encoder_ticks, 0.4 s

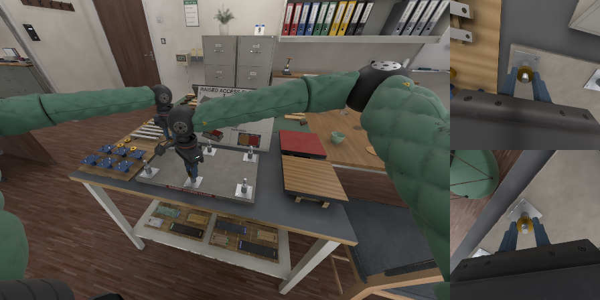R joints 104 6 -98 113 -80 78 141, 513 229 54, 0 0 -100, 59 81 0, 30. L joints 105 66 -105 109 95 -88 -140, 718 422 53, 0 1 -100, -4 -100 -1, 29. Torso joints 524. Base. Camera 147 24 457, 78 17 -60, 21 -98 0
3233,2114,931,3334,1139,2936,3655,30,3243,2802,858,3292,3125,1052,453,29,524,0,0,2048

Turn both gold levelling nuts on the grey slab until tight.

3245,2113,922,3334,1147,2925,3847,20,3248,2801,854,3291,3126,1052,260,20,522,0,0,2048
